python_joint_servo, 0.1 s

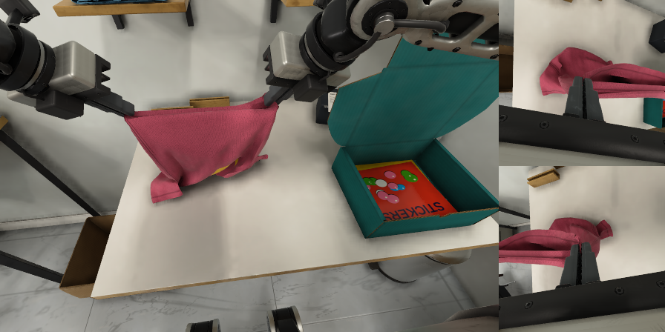R joints 98 50 -84 124 -103 70 73, 447 -100 1030, 48 33 -81, 15 -94 -29, 3. L joints 69 56 -50 124 -104 82 55, 452 159 1030, 47 -35 -81, -19 -94 29, 2. Torso joints 378. Base. Head -8 50. Camera 116 -11 1247, 64 -9 -77, -14 -99 0
right.servo_j([1.702, 0.879, -1.467, 2.169, -1.801, 1.218, 1.279])
right.gripper.move(0.003)
left.servo_j([1.197, 0.970, -0.876, 2.158, -1.816, 1.436, 0.965])
left.gripper.move(0.002)
torso.move(0.378)
base.move(0.000, 0.000, 0.000)
head.move(-0.139, 0.874)

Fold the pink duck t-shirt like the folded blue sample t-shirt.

right.servo_j([1.689, 0.895, -1.462, 2.202, -1.748, 1.240, 1.299])
right.gripper.move(0.000)
left.servo_j([1.181, 0.989, -0.873, 2.190, -1.764, 1.463, 0.996])
left.gripper.move(0.000)
